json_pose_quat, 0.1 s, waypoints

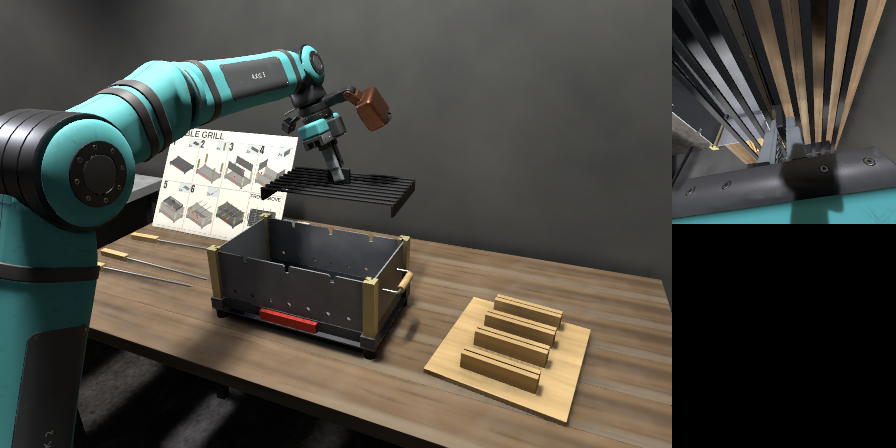R 835 157 247, 12 -36 -93, 95 32 0, 8. Base. Camera 117 -477 546, 68 62 -39, 66 -75 -2
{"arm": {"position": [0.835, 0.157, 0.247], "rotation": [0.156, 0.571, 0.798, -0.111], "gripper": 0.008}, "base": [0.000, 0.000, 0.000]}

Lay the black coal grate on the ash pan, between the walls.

{"arm": {"position": [0.734, 0.127, 0.237], "rotation": [0.153, 0.586, 0.787, -0.115], "gripper": 0.000}}
